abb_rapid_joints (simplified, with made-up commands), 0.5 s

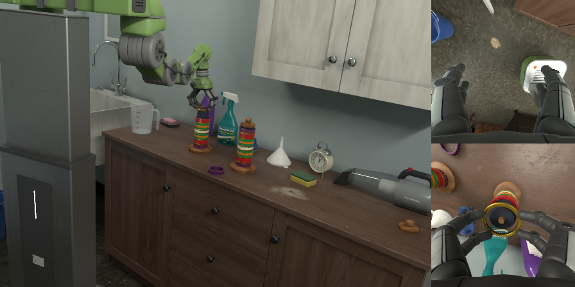R joints -7 61 10 35 124 134 53, 700 -146 211, 0 -11 -99, 13 99 -11, 53, tips 19 -38 138, 18 32 132, -18 31 132, -18 -27 131. L joints 45 -14 54 68 52 -137 97, 364 479 59, 0 0 -100, 0 -100 0, 126, tips 18 74 147, 18 -74 147, -18 -74 147, -18 74 147. Torso joints 735. Base. Camera -987 -876 646, 89 34 -31, 39 -92 9
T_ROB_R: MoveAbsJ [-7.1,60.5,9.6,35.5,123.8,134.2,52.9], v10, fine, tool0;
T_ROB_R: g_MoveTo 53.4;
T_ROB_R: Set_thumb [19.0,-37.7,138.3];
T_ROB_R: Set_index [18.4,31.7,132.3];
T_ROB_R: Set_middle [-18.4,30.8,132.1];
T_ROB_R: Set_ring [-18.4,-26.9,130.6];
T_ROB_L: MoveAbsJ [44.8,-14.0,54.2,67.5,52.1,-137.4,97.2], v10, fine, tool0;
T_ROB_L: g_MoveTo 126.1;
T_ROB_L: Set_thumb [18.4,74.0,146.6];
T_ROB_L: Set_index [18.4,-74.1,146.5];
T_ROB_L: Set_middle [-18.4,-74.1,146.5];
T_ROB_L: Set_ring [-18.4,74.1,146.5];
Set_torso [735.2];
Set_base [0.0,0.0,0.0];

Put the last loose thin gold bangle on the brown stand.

T_ROB_R: MoveAbsJ [-7.2,60.4,5.0,36.1,128.3,127.4,57.9], v80, fine, tool0;
T_ROB_R: g_MoveTo 38.3;
T_ROB_R: Set_thumb [18.9,-31.9,136.9];
T_ROB_R: Set_index [18.4,28.1,131.6];
T_ROB_R: Set_middle [-18.4,28.1,131.4];
T_ROB_R: Set_ring [-18.4,-26.9,130.7];
T_ROB_L: MoveAbsJ [44.9,-14.0,54.2,67.5,52.1,-137.4,97.2], v10, fine, tool0;
Set_base [-0.2,-0.2,0.0];
